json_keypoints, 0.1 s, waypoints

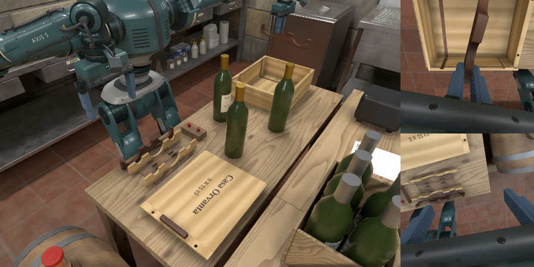R 361 -357 1169, 1 0 -100, 0 -100 0, 110. L 357 551 1112, -1 -1 -100, -20 -98 1, 11. Base. Camera 887 -653 1537, -49 60 -63, 77 64 0
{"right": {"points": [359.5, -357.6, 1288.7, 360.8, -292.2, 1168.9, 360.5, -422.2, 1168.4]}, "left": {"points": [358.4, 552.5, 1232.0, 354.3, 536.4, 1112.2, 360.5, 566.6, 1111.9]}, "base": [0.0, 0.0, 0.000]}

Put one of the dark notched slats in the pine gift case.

{"right": {"points": [359.6, -359.2, 1288.4, 361.1, -292.7, 1169.3, 360.3, -422.7, 1167.6]}, "left": {"points": [360.1, 612.7, 1160.0, 359.4, 602.4, 1040.0, 360.5, 622.4, 1039.9]}, "base": [0.4, -0.1, 0.000]}
